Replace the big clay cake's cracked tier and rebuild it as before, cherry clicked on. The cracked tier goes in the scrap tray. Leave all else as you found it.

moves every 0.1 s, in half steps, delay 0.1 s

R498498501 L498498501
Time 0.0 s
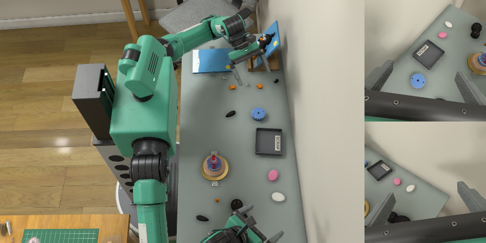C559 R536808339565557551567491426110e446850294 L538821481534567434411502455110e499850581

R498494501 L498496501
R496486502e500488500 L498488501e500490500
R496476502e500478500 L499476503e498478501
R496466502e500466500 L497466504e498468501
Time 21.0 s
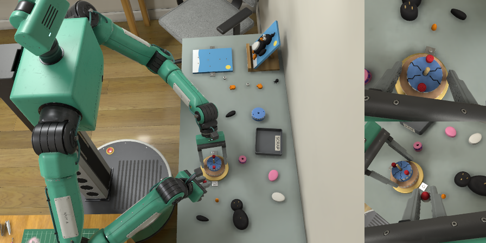C559 R488848387550575543565500424017e382827318 L493869413508573433401500487080e437838527

hold
hold
hold
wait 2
L497482504
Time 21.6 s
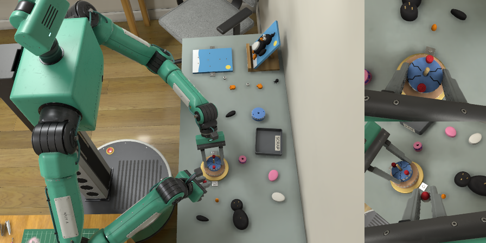C559 R488848387550575543565500424017e382827318 L493869412509573432401501488057e437838527

L497466504
L498450501e510492497
L498442501498498501500
L498438501498496501500
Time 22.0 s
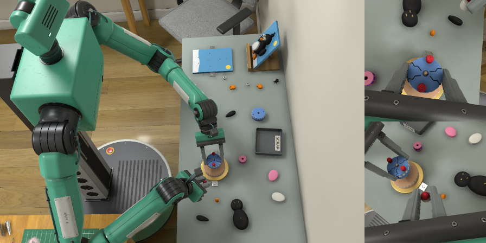C559 R488848387550575543565500424017e382827318 L493861412509573432401501487057e438837527

L500442504500494500500
L512460510500490500500
L528484516500486500500
L549500527500482500500
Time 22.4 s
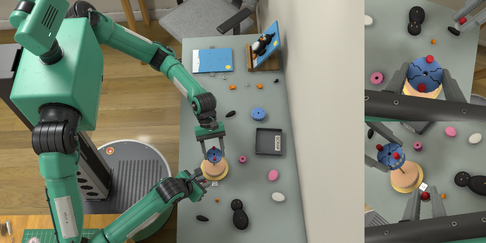C559 R488848387550575543565500424017e382827318 L496851414513573433402500481057e441835527

L568508538500478500500
L580510546500474500500
L586512549500472500500
L587512551500470500500e505496497
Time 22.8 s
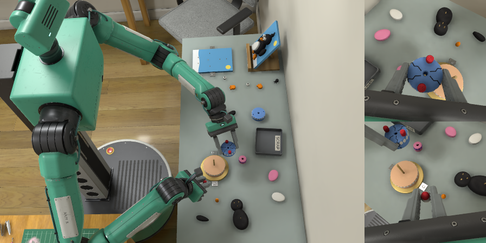C559 R488848387550575543565500424017e382827318 L511854422524573436407500464057e442834529

L587512551500470500500
L586512549499470498500
L585512548499472498500
L584514548500472500500
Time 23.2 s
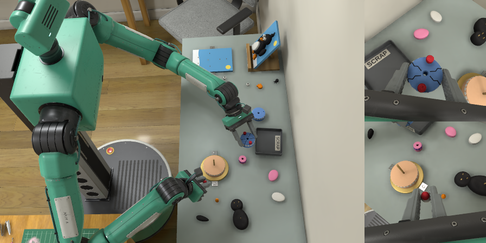C559 R488848387550575543565500424017e382827318 L531857432538573443417500444057e444832528

L580514546500472500500
L563528538502472499500
L542540526501474497500
L520540515499480498500
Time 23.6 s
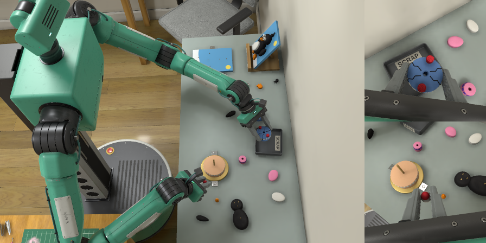C559 R488848387550576542565500424017e382827318 L546861440547573451428500430057e447829525

L505532506500488500500
L499518503500494500500
hold
hold
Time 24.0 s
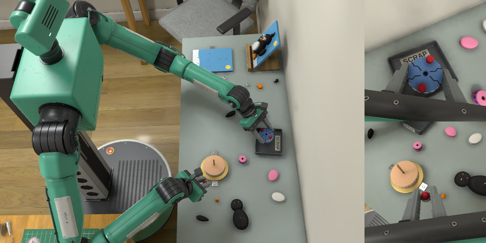C559 R488848387550575543565500424017e382827318 L549868442552573456436499423057e446831523

hold
L505506496
L514516491
L513528489
L506534495
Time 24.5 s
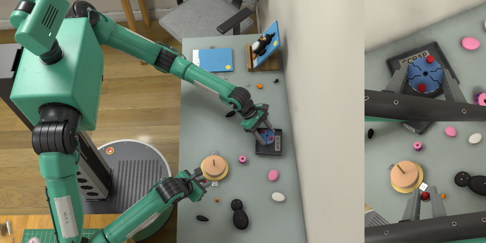C559 R488848387550575542565500424017e382827318 L550870441552573456436500423057e447830521

L502530499
L500518500
L498508501
hold
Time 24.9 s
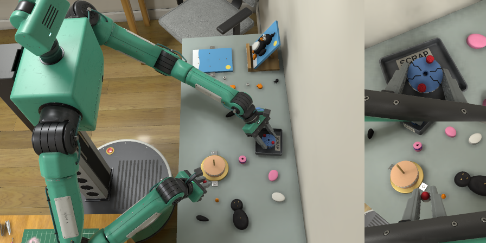C559 R488848387550575543565500424017e382827318 L552877440552573456436500423057e447830518

hold
L497502504500500500512
hold
hold
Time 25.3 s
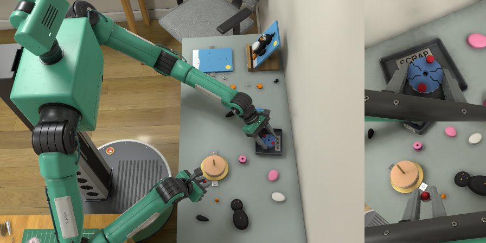C559 R488848387550575543565500424017e382827318 L552877440553573456436500423066e447830518

hold
L496488502
L495476503
L492460506e497502508
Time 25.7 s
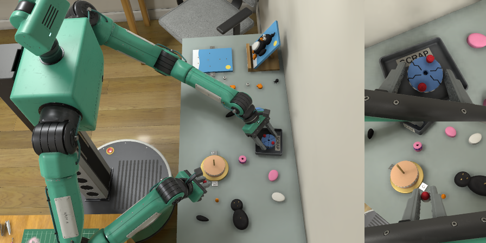C559 R488848387550575543565500424017e382827318 L552876440553573456436500423069e447830518

L486446513
L476448523499500498460
L462462536499500498460
L459476540497500499464
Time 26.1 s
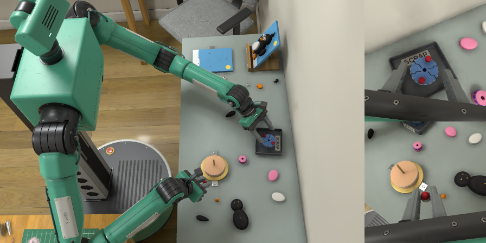C559 R488848387550575543565500424017e382827318 L549867442553573456436500423063e445832523

L467482532
L478490519
hold
hold
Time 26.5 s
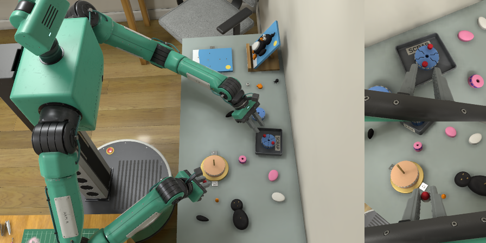C559 R488848387550575543565500424017e382827318 L542863449553572455436500423027e440835532

L498498501
hold
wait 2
L506508495
L514518489
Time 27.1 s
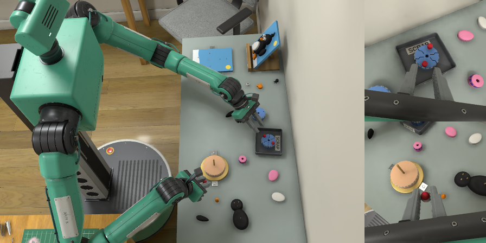C559 R488848387550575543565500424017e382827318 L542864449553572455436500423027e440835532

L519524484
L519528484
L517524485
L511516490
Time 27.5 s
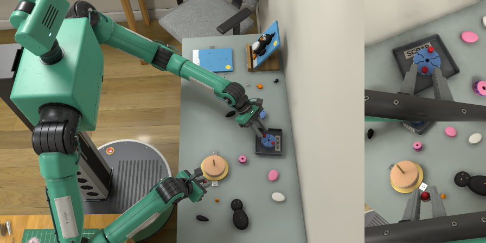C559 R488848387550575543565500424017e382827318 L546869446553572455436499423027e443834527

L505506497
hold
hold
L496498502500500500483
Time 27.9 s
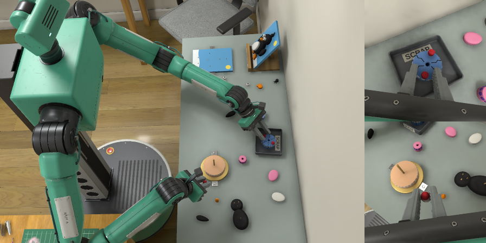C559 R488848387550575543565500424017e382827318 L548871444553572455436500423027e444833524

hold
hold
hold
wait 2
L498484501
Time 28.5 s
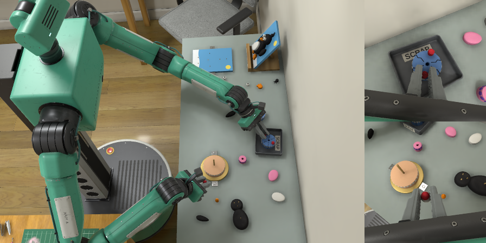C559 R488848387550575543565500424017e382827318 L548871444553572455436500423012e444833524

L498470501
L497456504
L495452509500498500500
L486464527
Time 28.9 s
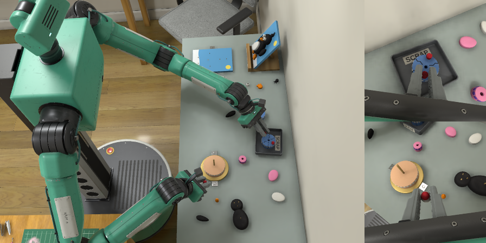C559 R488848387550575543565500424017e382827318 L548865444553572456436500423012e444832525

L476482547500498500500
L466494572499498498500
L456500588499496498500
L452502594500496500500e449518574
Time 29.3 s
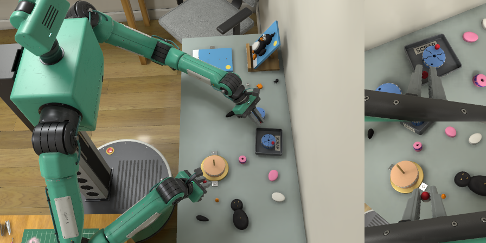C559 R488848387550575543565500424017e382827318 L542861456555572457438500422012e440834535

L454502593
L460504582500498500500
L467508565
L480516541500498500500
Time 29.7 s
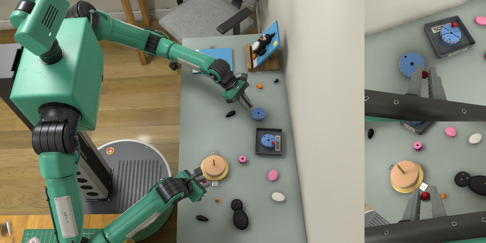C559 R488848387550575543565500424017e382827318 L533863475556572458440500420012e429837551

L489520519
L496514506
hold
hold
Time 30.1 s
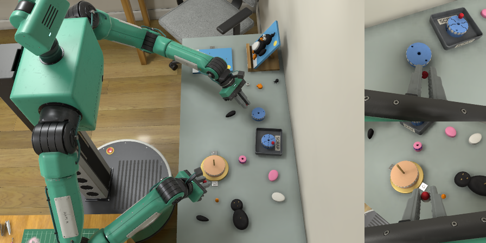C559 R488848387550575542565500424017e382827318 L531866479556572458440500420012e425837556

hold
L505498496
L514500487
L524504477
L530504474
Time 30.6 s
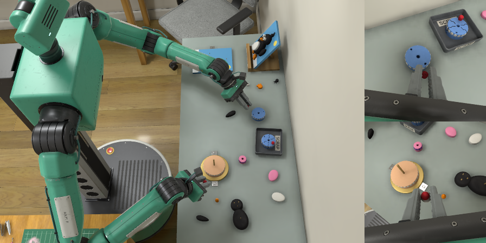C559 R488848387550576542565500424017e382827318 L533867477556572458440500420012e426837554

L526502476
L517502485
L508504494
L501510502
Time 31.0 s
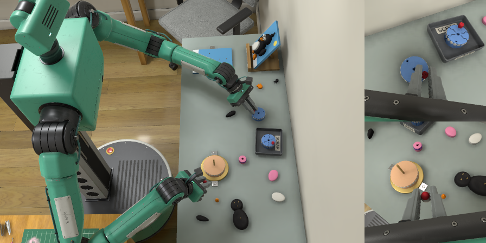C559 R488848387550575543565500424017e382827318 L538868472556572458440500420012e431837548

L496514502
L496514502
L498514501
L498512501
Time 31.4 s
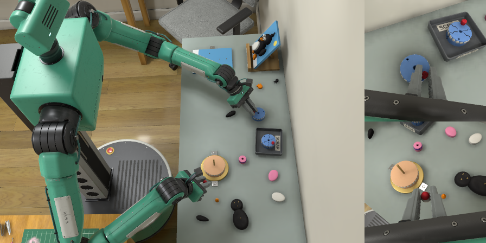C559 R488848387550575543565500424017e382827318 L539871472556572458440500420012e431837547

L498506501
hold
hold
L498498501500498500513
hold
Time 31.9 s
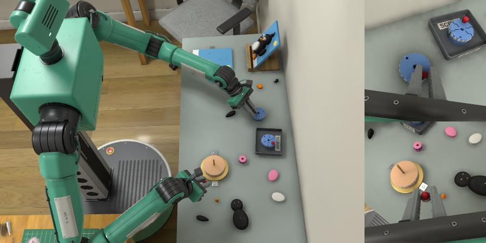C559 R488848387550575543565500424017e382827318 L539873472556572458440500420012e431837547

hold
hold
L499496503
L495486504
L492472506
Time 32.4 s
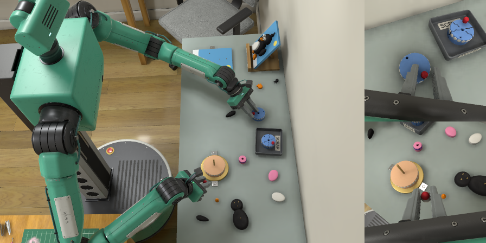C559 R488848387550575543565500424017e382827318 L539873472556572459441500419025e431838547

L491456504500502500500
L494448501
L500458487500502500500
L508478467500502500503
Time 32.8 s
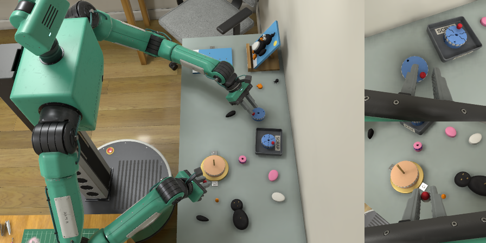C559 R488848387550575543565500424017e382827318 L537866473556572459440500420025e432836549

L519488442500502500500
L523494424500504500500
L525496414
L529496413500502500500
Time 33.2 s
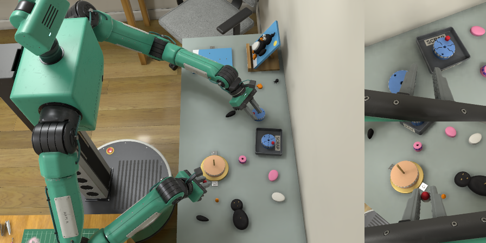C559 R488848387550576542565500424017e382827318 L541861461555572457438500421028e438835540

L527498423499504498500
L522500436
L517506458
L513510476
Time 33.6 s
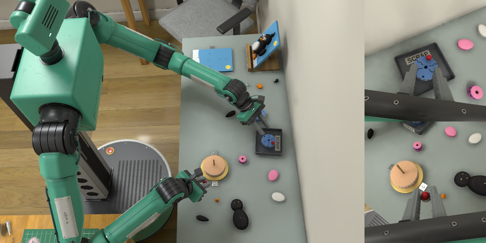C559 R488848387550575543565500424017e382827318 L548861444554572456437500423028e445831526

L505510493
L502502499500502500500
L498496501
hold
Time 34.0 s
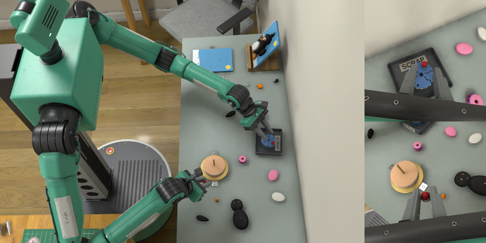C559 R488848387550575543565500424017e382827318 L550863440554572456436500423028e447830522

hold
hold
L505508497
L514520491
